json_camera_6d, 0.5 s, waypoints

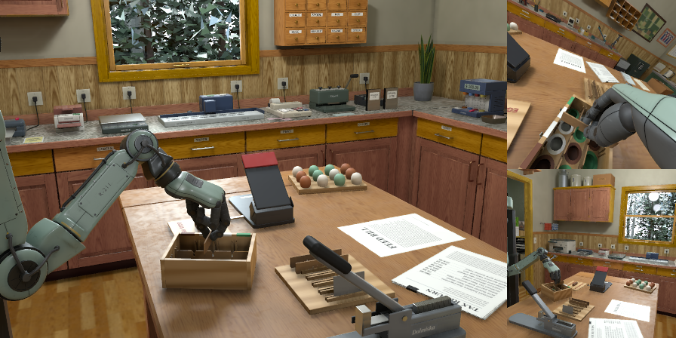R -102 146 1179, 10 91 41, 99 -5 -12, 0, tips 19 47 148, 31 65 150, 8 64 150, -13 52 67. Base. Camera 574, -2 -96 -27
{"arm": {"position": [-0.102, 0.146, 1.179], "rotation": [0.088, -0.419, 0.904, 0.991, -0.053, -0.121], "gripper": 0.000, "thumb": [0.019, 0.047, 0.148], "index": [0.031, 0.065, 0.150], "middle": [0.008, 0.064, 0.150], "ring": [-0.013, 0.052, 0.067]}, "base": [0.000, 0.000, 0.000]}

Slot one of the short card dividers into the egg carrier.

{"arm": {"position": [-0.102, 0.157, 1.180], "rotation": [0.087, -0.461, 0.883, 0.987, -0.079, -0.139], "gripper": 0.000, "thumb": [0.020, 0.058, 0.145], "index": [0.030, 0.060, 0.148], "middle": [0.007, 0.059, 0.147], "ring": [-0.013, 0.051, 0.068]}, "base": [0.000, 0.000, 0.000]}
